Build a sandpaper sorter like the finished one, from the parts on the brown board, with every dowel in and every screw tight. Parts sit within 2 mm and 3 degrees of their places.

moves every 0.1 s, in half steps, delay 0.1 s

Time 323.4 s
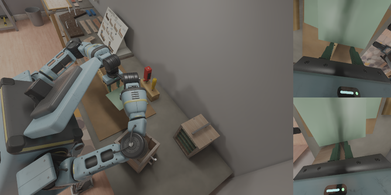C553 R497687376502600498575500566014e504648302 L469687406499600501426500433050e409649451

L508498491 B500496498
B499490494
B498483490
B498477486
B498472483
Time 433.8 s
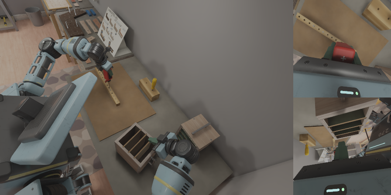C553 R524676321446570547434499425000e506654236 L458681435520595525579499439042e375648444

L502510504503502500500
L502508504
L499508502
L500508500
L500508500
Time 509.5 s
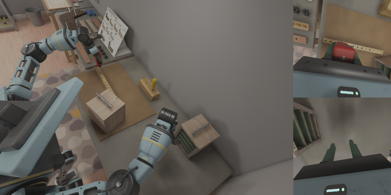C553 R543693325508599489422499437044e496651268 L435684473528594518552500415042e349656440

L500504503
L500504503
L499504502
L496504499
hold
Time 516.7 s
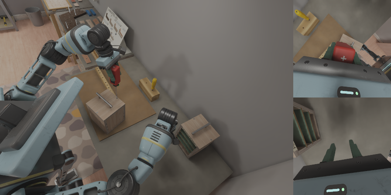C553 R543693325508599489422499437044e496651268 L477640386529595485453501412042e398629411

L499512502
L497512500
L498510499e493500505
L500508500
L500506500
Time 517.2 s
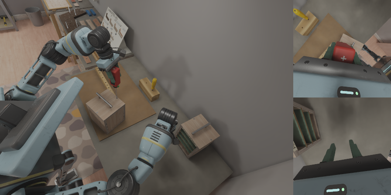C553 R543693325508599489422499437044e497651268 L477643386529595485452501412042e397630413

L500506500
L500508500
hold
hold
hold
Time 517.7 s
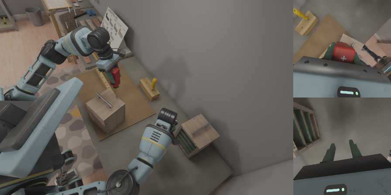C553 R543693325508599489422499437044e496651268 L477643386530594485453501412042e397630414

hold
hold
hold
L500510500
L500512500
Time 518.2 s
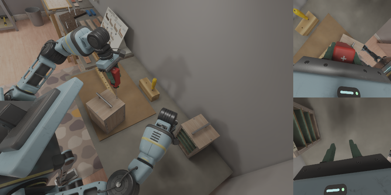C553 R543693325508599489422499437044e497651268 L477643386530594485453501412042e397630414

hold
L502514501
hold
hold
L502512501
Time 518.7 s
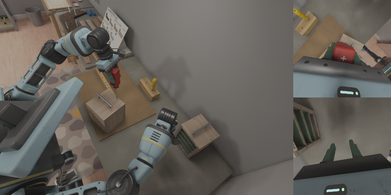C553 R543693325508599489422499437044e497651268 L477644386530594485453501412042e396631414

hold
hold
L502516501
L499520502
L499526502
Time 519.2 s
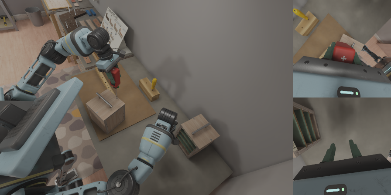C553 R543693325508599489422499437044e496651268 L477644386531594485453501412042e396631415

L502530501
L503530503
hold
L503530503
L503530503
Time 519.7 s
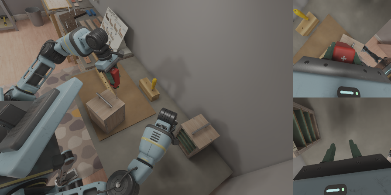C553 R543693325508599489422500437044e496651268 L476644386532594485453502412042e395631415

hold
hold
hold
L503528503
L503528503
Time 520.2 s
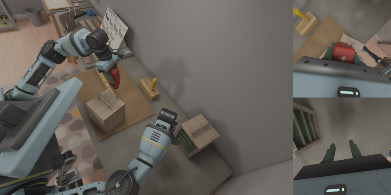C553 R543693325508599489422499437044e497651268 L476645386532594485453502412042e395632415

hold
hold
hold
L503526503
L502526501
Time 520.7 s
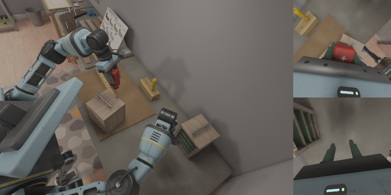C553 R543693325508599489422499437044e497651268 L476645386531594485453502412042e395632416

L502526501
hold
L503526503
hold
hold
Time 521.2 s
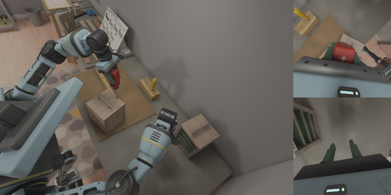C553 R543693325508599489422500437044e496651268 L476646386532594485454502411042e395632416

hold
hold
L502524501
L502524501
hold
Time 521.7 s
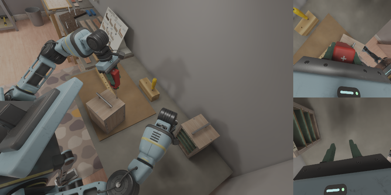C553 R543693325508599489422499437044e496651268 L476646386532594485454502411042e395632416

hold
L502524501
hold
L503524503
hold
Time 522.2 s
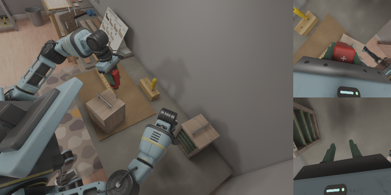C553 R543693325508599489422499437044e496651268 L476646386532594485454502411042e395632416

L502524501
hold
hold
hold
hold
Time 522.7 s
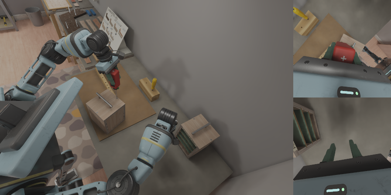C553 R543693325508599489422499437044e496651268 L476646386532594485454502411042e395632416

hold
hold
hold
L502526501
L502530501
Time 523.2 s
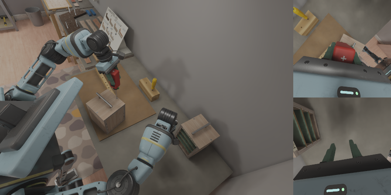C553 R543693325508599489422499437044e496651268 L476647386531594485454502411042e395633416

hold
L503532503
hold
hold
hold
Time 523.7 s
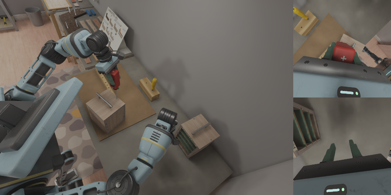C553 R543693325508599489422500437044e496651268 L476647386532594485454502411042e395633417

hold
L502530501
L502530501
hold
L503530503
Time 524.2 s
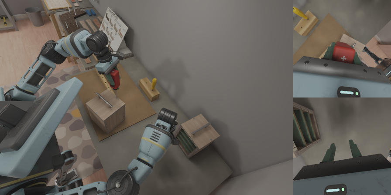C553 R543693325508599489422500437044e497651268 L476647386532594485454502411042e395633417

hold
hold
L502530501
hold
L503530503
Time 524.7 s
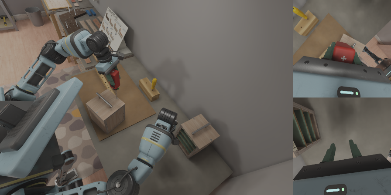C553 R543693325508599489422500437044e496651268 L476647386532594485454502411042e395633417

L503530503
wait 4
L503532503
hold
hold
hold
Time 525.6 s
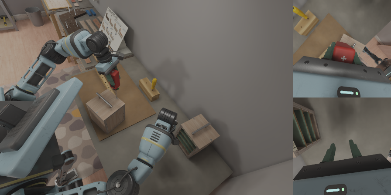C553 R543693325508599489422500437044e496651268 L476648386532593485455502411042e395633417

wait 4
L504528501
L504522501
L502516501
L502510501
L500506500
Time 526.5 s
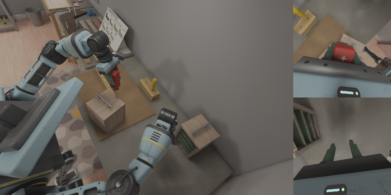C553 R543693325508599489422499437044e496651268 L477648386531594485454501411042e395633417

L500498500
L499484502
R498500499 L498468506500498503500e502478481
R489500494 L497454529502484501500
R482500488 L500452554500472500500
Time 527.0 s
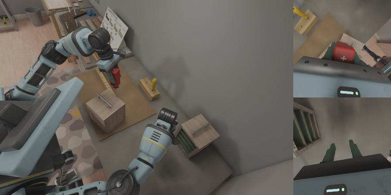C553 R543693325508599489422499437044e497651268 L477643387529595485454500411042e396631414

R477500487 L501470581500462500500
R477500487 L502492599500456500500
R477502487 L501510607500454500500e484502513
R479502485 L501524604500454500500
R476500485 L500540595501454498500
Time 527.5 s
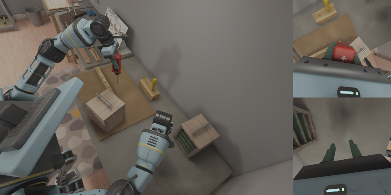C553 R537693322509599489422500437044e498650260 L477640411532595497491500400042e394629414

R476500485 L500558585501452498500
R477500487 L499574574502454501500
R479500485 L498580566500454500500e485530531
R479500485 L499582561500454500500e486530527
R476500485 L498584560500454500500e490530522
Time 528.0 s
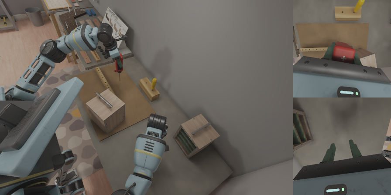C553 R530693317508599489422500437044e498650252 L478660434530594513539500408042e389638423

R477500487 L497584557500454500500e495530519
R480500486 L497576554500458500500e500530516
R486500491 L498546534500474500500e501518508
R495502496 L498516512
hold
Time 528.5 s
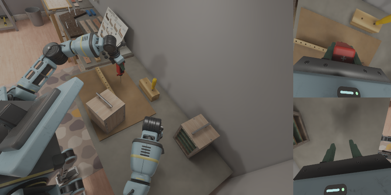C553 R526693315508599489422500437044e498650248 L477677445525595521564500423042e389644427

hold
B501500500
B508502495
B522506487
B537510478
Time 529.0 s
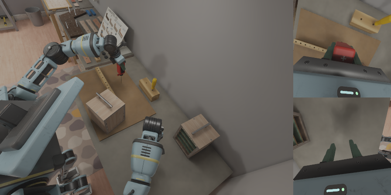C553 R527693314508599489422500438044e498650249 L480676445526594521563500422042e390644428

B548513473
B553514469
B553514469
B547512472
B536510479
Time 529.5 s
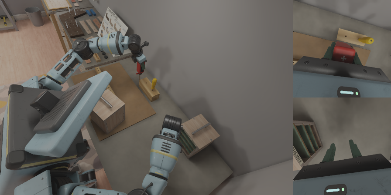C553 R550694317507599488415499448044e514650255 L519677453527595517553500415042e428644445

L497494497 B522506487
hold
hold
hold
hold
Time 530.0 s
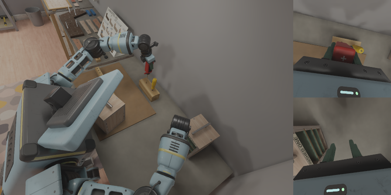C553 R554693317507599488414500450044e517650255 L526676453528594517551500414042e436643448

hold
hold
hold
L496498499
L494498501500498500500
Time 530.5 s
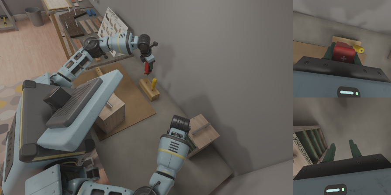C553 R554693317506599488414499450044e517650255 L526676453528595517551500414042e436643448

L496498502
hold
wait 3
L503504500
L506512499
L504512498
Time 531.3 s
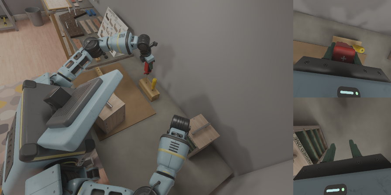C553 R554693317506599488414499450044e517650255 L525677453528595517552500415042e435644449

L501510498
L498508499
L498506499
L500506500
L500506500
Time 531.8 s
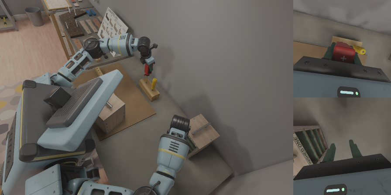C553 R554693317506599488414499450044e517650255 L526680453528595517552500415042e435645449

hold
hold
L497498500
hold
L498502499
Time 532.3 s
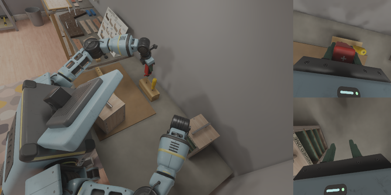C553 R555693317506599488414499450044e517650255 L526681453528594517552500415042e435646450

L498520499
L498542499
L500554500
L500550500
L498536499e492510507
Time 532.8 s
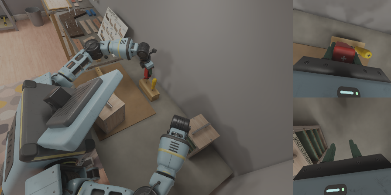C553 R555693317506599488414499450044e517650255 L526692453528594517552500415042e434651452

L498520499500500500524
L498508499
hold
hold
hold
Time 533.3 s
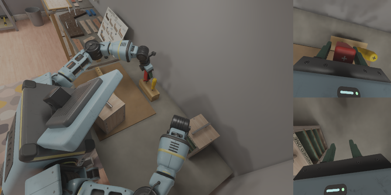C553 R554693317506599488414499450044e517650255 L526695453528594517552500415066e434651453

hold
hold
L489462494
L482426488
L477408484
R502494501500496500500 L476420485e486462491
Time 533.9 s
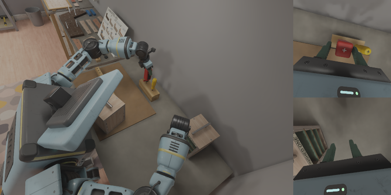C553 R554693317506599488414499450044e517650255 L523682451528594517552500415066e432646452

R515470507498476493500 L473452483e477470500
R529444515497454487500 L470484480
R536430519497442485500 L467502481
R538430520495440483500 L465504479
R545434524495442483500 L466502478
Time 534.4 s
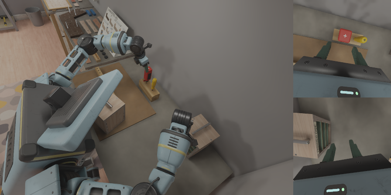C553 R561681320519598490436505423044e516646258 L515676447528594517552500415066e427642453

R551444529495442483500e494478526 L466502478
R559460535497440485500e497486529 L465502479
R567472541498440483500e499496533 L465502479e481516518
R571488542498442483500e505506535 L468502479
R571500542495442483500e505514535 L468504479
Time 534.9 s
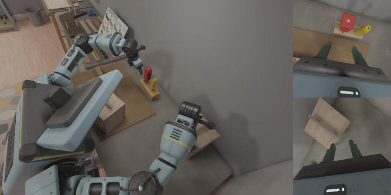C553 R576670329536593503487508401044e515642266 L506676441528594517552500415066e420644457

R570510544495440483500e507522536 L466500478
R568516543497442482500e508524538 L465502479
R558526537497446485500 L468502479
R544532531497454487500 L473502483
R529528521499470492500 L482502488
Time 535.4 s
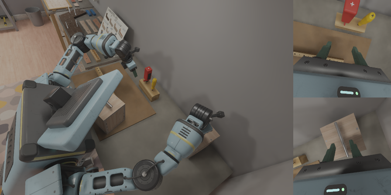C553 R594674339543588520539502408044e517647276 L497677435528594518552500415066e415645460

R515514510499486494500 L492500494
R505504504500494497500 L497500497
hold
hold
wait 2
R507516503
